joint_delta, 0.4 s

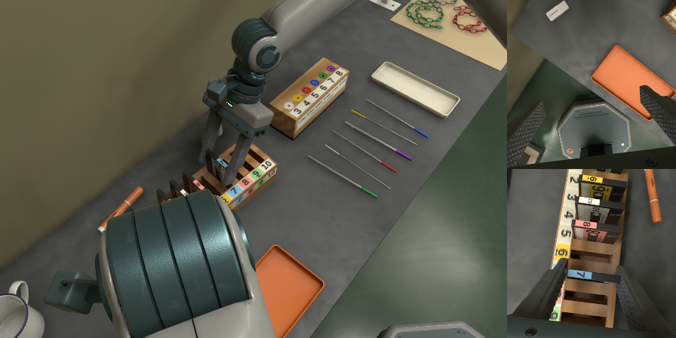R joints -49 115 29 102 112 -41 -21, 614 -451 95, 32 27 -91, 64 -77 -1, 63. L joints 103 4 -80 75 -80 103 -106, 616 -69 282, 0 0 -100, 0 -100 0, 128. Torso joints 646. Camera 584 18 754, -5 -57 -82, -100 7 1

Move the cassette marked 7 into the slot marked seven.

R486500498499496514498489
